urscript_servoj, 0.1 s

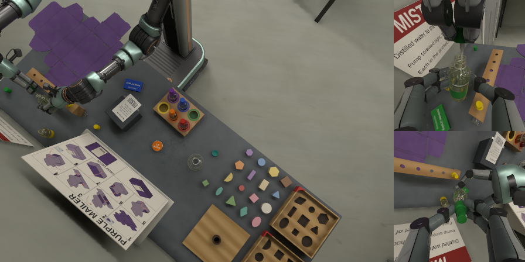R joints 64 -15 45 16 -98 -87, 690 3 296, 10 41 -91, -25 89 37, 12, tips 0 -15 144, 12 15 145, -12 14 146. L joints 31 -6 77 38 -69 18, 696 42 222, 53 -65 -54, -85 -44 -30, 30, tips 0 23 145, 12 -24 146, -12 -24 146. Torso joints 843. Base. Camera 560 700 1303, -13 -10 -99, -63 78 0
servoj([1.1147, -0.2605, 0.7875, 0.2714, -1.7094, -1.5168]) # right
rq_move(230) # right
set_thumb([0.000, -0.015, 0.144]) # right
set_index([0.012, 0.015, 0.145]) # right
set_middle([-0.012, 0.014, 0.146]) # right
servoj([0.5375, -0.1011, 1.3407, 0.6651, -1.2080, 0.3157]) # left
rq_move(194) # left
set_thumb([0.000, 0.023, 0.145]) # left
set_index([0.012, -0.024, 0.146]) # left
set_middle([-0.012, -0.024, 0.146]) # left
set_torso([0.843])
set_base([0.000, 0.000, 0.0000])

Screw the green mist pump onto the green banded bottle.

servoj([1.1103, -0.2686, 0.7415, 0.2630, -1.6573, -1.5249]) # right
rq_move(255) # right
set_thumb([0.000, 0.012, 0.130]) # right
set_index([0.012, -0.006, 0.136]) # right
set_middle([-0.012, -0.012, 0.133]) # right
servoj([0.5369, -0.1013, 1.3424, 0.6648, -1.2087, 0.3160]) # left
rq_move(224) # left
set_thumb([0.000, -0.007, 0.131]) # left
set_index([0.012, -0.001, 0.138]) # left
set_middle([-0.012, 0.000, 0.138]) # left
set_base([0.000, 0.000, 0.0005])
